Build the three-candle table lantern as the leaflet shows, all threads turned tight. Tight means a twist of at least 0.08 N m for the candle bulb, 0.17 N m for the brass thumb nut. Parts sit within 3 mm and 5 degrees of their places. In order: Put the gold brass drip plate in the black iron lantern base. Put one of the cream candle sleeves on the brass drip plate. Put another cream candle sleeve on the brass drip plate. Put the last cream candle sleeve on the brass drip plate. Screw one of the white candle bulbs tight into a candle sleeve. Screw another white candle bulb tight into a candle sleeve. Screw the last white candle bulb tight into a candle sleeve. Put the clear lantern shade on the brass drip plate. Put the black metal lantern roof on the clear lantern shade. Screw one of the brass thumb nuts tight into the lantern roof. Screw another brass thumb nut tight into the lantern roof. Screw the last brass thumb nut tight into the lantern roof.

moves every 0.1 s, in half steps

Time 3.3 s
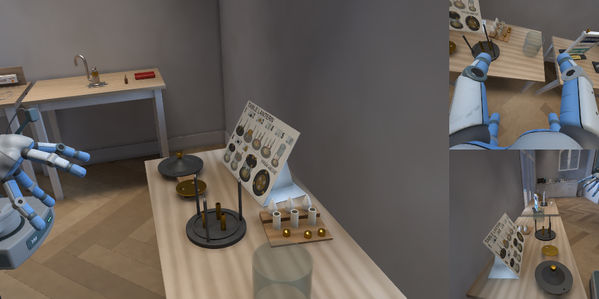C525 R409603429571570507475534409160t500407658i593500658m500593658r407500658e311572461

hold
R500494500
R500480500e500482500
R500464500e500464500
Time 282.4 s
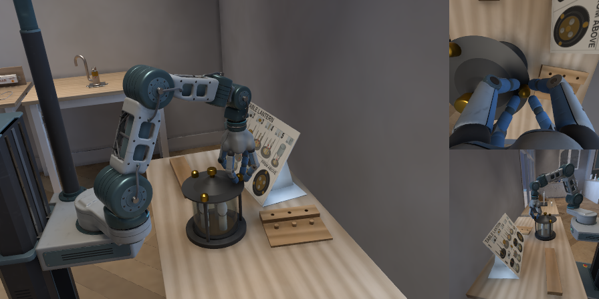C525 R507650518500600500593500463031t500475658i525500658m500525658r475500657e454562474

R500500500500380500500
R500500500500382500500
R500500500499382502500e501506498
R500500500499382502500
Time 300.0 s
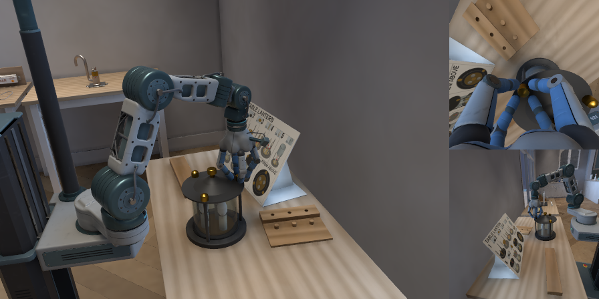C525 R507650518500600500404500472032t500475657i525500657m500525658r475500658e454563474

hold
hold
R500500500500500500500
hold
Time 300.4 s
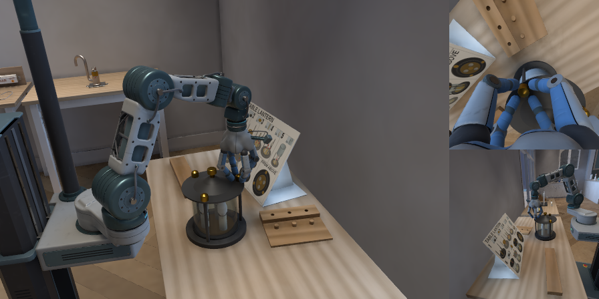C525 R507650518500600500408500461032t500475657i525500657m500525658r475500658e454563473

hold
Rt500505500i496500500m500495500r506500500
hold
Rt500505500i496500500m500495500r506500500
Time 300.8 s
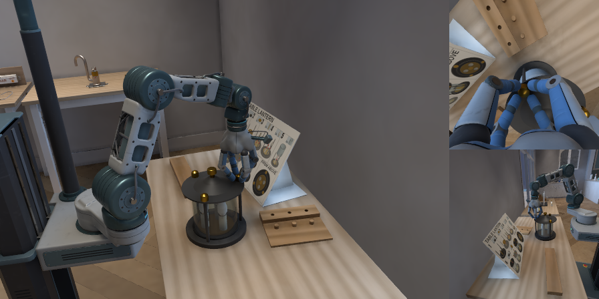C525 R507650518500600500408500461024t500479657i522500657m500522658r479500658e454563474

Rt500505500i496500500m500495500r506500500
Rt500499500i496500500m500495500r501500499
Rt500499500i495500500m500499500
Rt500504498i496500498m500495498r507500497
Rt500508497i492500496m500491495r512500495
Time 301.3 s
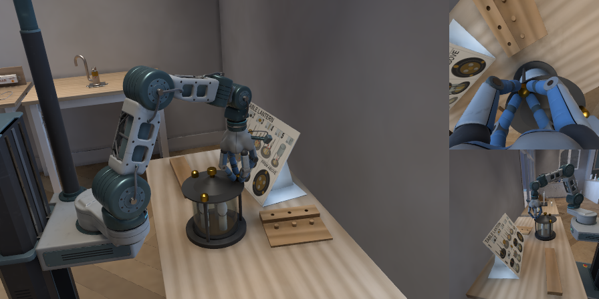C525 R507650518500600500408500461021t500480658i520500658m500519658r481500658e454563473

R500500500500508500500
R500500500500548500500i492500496
R500500500500592500500
R500500500500616500500i491500496m500491496
